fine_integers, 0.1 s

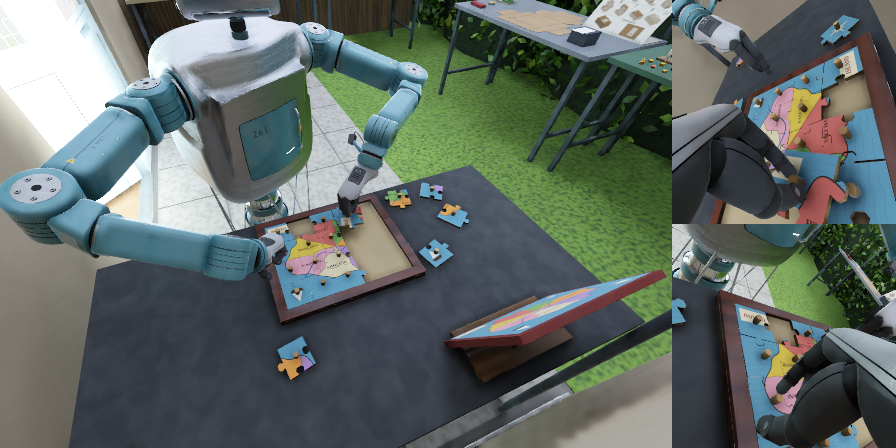R 417 -254 77, 0 2 -100, -33 95 2, 16, tips 15 25 125, 15 69 126, 6 43 74. L 435 1 80, 1 1 -100, -9 100 0, 2, tips 15 -33 124, 16 -57 126, 7 -44 68. Base. Camera 796 -450 677, -45 49 -75, 74 67 -1
41696,-25449,7655,-5173,30960,325,1612,1547,2498,12454,1485,6877,12564,626,4344,7393,43486,140,7966,-1483,31308,79,201,1497,-3342,12421,1593,-5661,12560,670,-4425,6831,0,0,0

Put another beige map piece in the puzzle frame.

43390,-31949,7664,-671,31337,165,1586,1564,2488,12456,1473,6852,12558,619,4362,7391,41045,-2412,7956,3714,31167,61,0,1584,-3743,12318,1698,-5186,12386,669,-4368,6890,21,11,-1
